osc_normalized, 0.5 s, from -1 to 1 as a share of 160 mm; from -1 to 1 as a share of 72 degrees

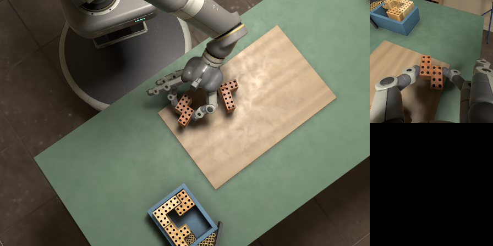R 454 134 80, 44 -58 -69, -80 -60 0, 48, tips 0 -38 175, 30 109 170, 0 34 177, -30 111 168. Base. Camera 675 68 1355, -14 4 -99, 33 94 -1

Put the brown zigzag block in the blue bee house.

[0.164, -0.069, 0.353, 0.000, 0.000, 0.081, 0.56, 0.000, 0.000, 0.000, 0.000, -0.044, 0.023, 0.000, 0.000, 0.000, 0.000, -0.046, 0.029, 0.000, 0.000, 0.000]
